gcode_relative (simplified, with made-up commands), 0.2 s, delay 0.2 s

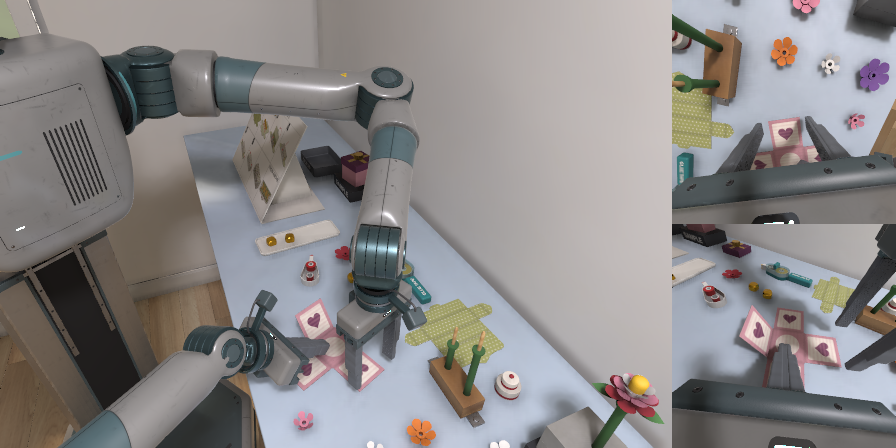R 474 201 18, 16 75 -64, 98 -21 0, 0. L 586 204 44, 1 0 -100, -21 -98 0, 78. Base. Camera 808 -216 688, -47 67 -58, 82 57 -1

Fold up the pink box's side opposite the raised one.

T2 G91 G1 X0.7 Y0.7 Z-7.3
